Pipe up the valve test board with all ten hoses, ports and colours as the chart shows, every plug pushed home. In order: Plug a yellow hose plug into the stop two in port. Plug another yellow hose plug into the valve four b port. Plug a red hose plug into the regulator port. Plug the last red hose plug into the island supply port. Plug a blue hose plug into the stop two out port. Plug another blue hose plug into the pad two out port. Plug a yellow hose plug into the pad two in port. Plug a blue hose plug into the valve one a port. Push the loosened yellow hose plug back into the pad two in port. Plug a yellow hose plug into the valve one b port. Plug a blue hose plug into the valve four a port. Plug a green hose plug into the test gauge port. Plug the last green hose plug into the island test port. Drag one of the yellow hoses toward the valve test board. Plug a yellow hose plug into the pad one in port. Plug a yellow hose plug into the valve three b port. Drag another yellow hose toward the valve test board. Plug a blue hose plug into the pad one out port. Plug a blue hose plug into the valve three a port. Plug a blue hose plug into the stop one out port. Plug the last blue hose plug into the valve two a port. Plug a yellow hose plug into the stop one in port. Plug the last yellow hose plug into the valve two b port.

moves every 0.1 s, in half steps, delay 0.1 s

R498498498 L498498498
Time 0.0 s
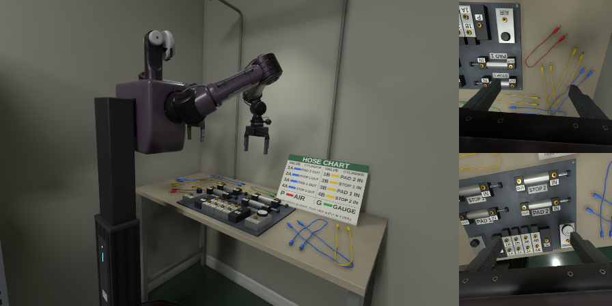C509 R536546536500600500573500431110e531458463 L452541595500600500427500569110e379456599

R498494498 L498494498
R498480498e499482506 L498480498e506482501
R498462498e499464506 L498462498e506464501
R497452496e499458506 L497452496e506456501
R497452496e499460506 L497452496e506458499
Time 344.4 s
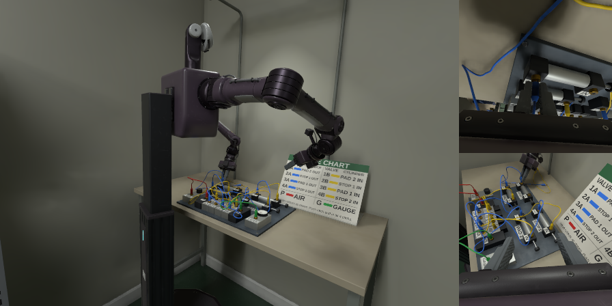C509 R572553495465556575587490548070e534481406 L495605606476580446591500459011e458497632

L496524499
L496522501
L498500500500500500500
L496500501502500498500
L498500500502500498500
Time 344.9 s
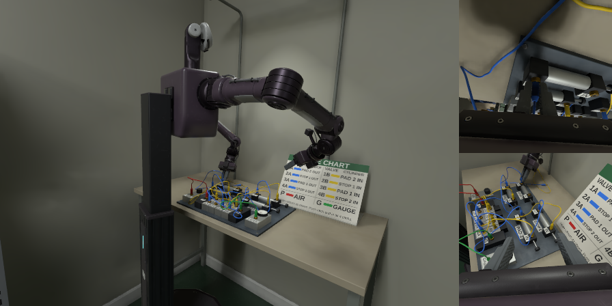C509 R572553495465556575587490548070e534481406 L495606606475580445591500459011e459498631

hold
hold
hold
L496500501500500500513
L496500501502500500500
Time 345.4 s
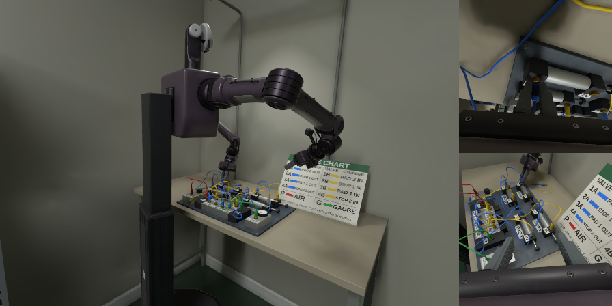C509 R572553495465556575587490548070e533481406 L495606606476581446591500459011e458498632

hold
hold
hold
hold
hold
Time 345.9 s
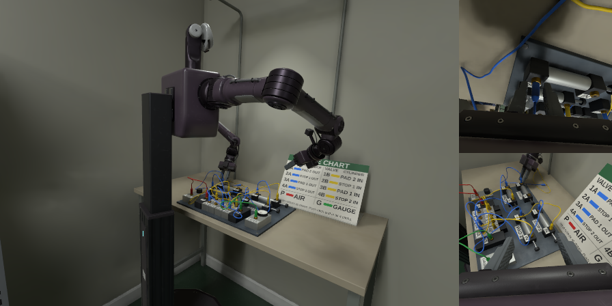C509 R572553496465556575587490548070e533481406 L495606606476581447591500459024e457498632

L500494502
L501484508
L505466515
L506450519500500500506
L508432519499502496500
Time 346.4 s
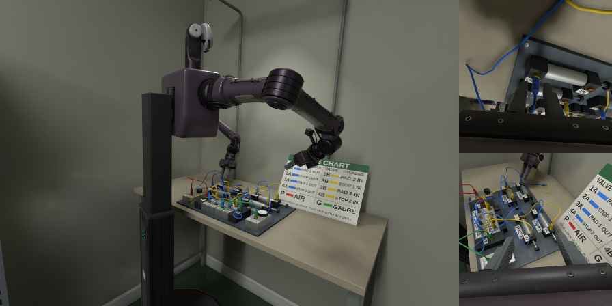C509 R572553496465556575587491548070e533481406 L497601608476581447591500459024e457496633

L505424517501504494500
L508440521509510482500
L513466524514518467500
L516488530521524458500
L520502533526528453500
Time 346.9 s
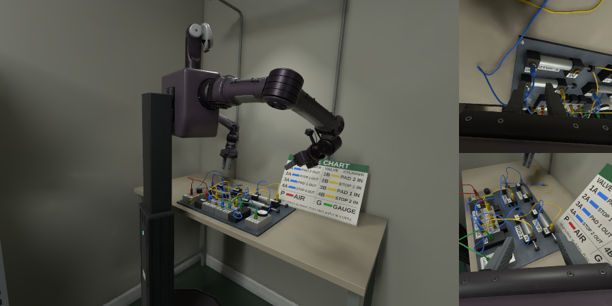C509 R572553496465556575587491548070e533481406 L500587614484587454587490451030e447485637

L523506534530530452500
L523506534534530453500e446488506
L520508533537532457500
L520510531539532460500
L517514527544532463500
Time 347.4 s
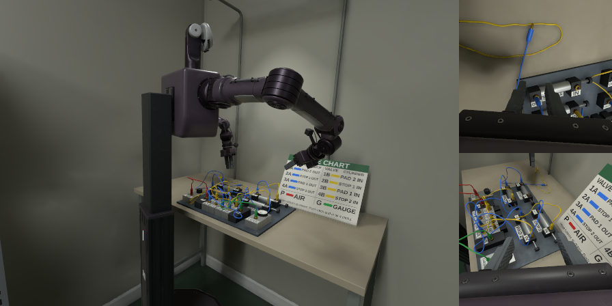C509 R572553496465556575587490548070e534481406 L507589624519597485557477421030e431482639

L515518526546530465500
L510518523541526470500
L507516517534522477500
L504510511524514485500e485518497
L501504504511506494500
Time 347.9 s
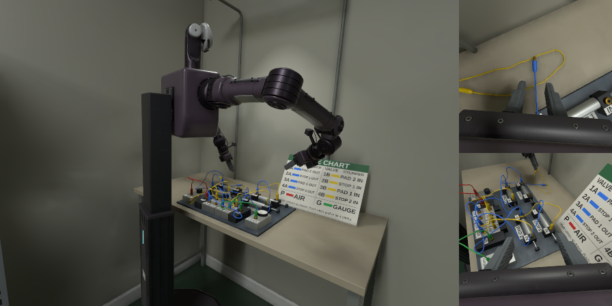C509 R572553496465556575587490548070e534481406 L510593630543589512531498405030e422485638

hold
L500500500
L498500500
hold
L498500498500500498500
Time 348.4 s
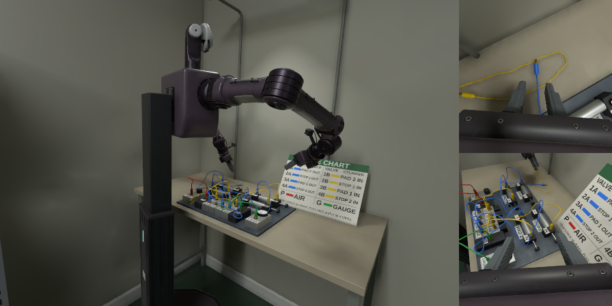C509 R572553496465556575587491548070e534481406 L511594630545588514529501404030e420487638

L504512501501504492500
L513526504503508483500
L528544507504514469500e509538496
L539560511507520458500e517558493
L539568513510520455500e539572489
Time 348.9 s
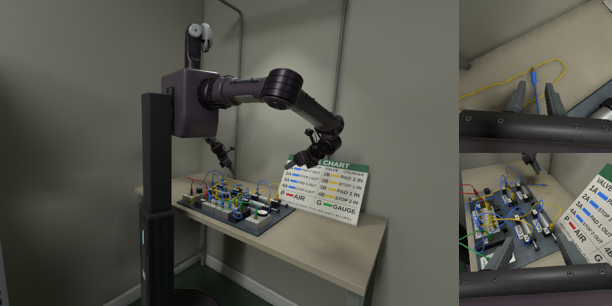C509 R572553496465556575587490548070e534481406 L516602631560579512522498402030e421491637

L537564512510518455500
L529556505506514468500
L518546501505508483500
L510530498
L502516498
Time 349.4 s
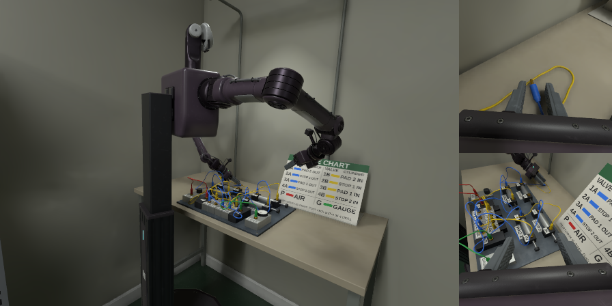C509 R572553496465556575587491548070e534481406 L524617634580559507509501400030e432509633

L500508500
L498508502
hold
hold
L498502498500500500470
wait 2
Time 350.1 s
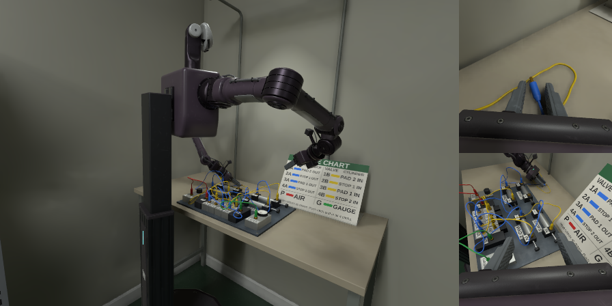C509 R572553496465556575587490548070e534481406 L524619634581558508509501400030e433512632

hold
L498502500
hold
hold
L496494501
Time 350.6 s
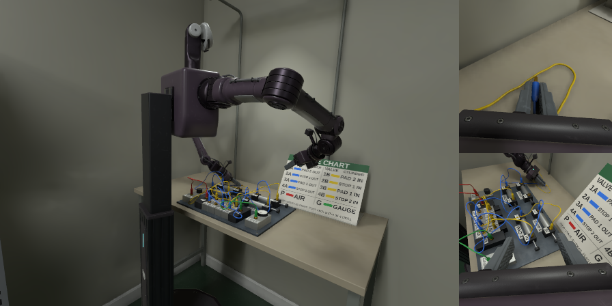C509 R572553495465556575587490548070e534481406 L525619633581558508509501400011e433512632

L496482501
L498458498498500500500
L496438499
L487422494491498508500
L478408490484498515500
